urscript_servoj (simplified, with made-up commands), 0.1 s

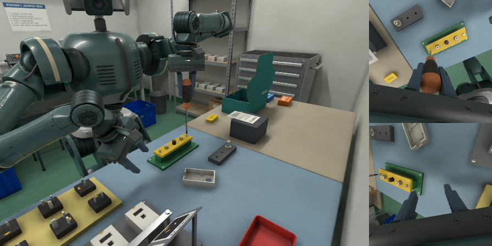R joints 39 50 -37 123 -95 88 36, 377 -142 82, 2 50 -87, 37 -81 -45, 56. L joints 116 34 -95 117 -66 89 44, 351 92 213, 0 0 -100, -62 -78 0, 29. Torso joints 344. Base. Camera 775 -405 413, -59 68 -43, 76 65 -1
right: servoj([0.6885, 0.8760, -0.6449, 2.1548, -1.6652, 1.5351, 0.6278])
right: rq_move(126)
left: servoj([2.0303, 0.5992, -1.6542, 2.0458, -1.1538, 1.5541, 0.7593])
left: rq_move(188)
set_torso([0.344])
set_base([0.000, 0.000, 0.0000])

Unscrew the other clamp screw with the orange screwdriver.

left: servoj([1.9789, 0.6003, -1.5997, 2.0405, -1.1732, 1.5950, 0.3281])
left: rq_move(255)
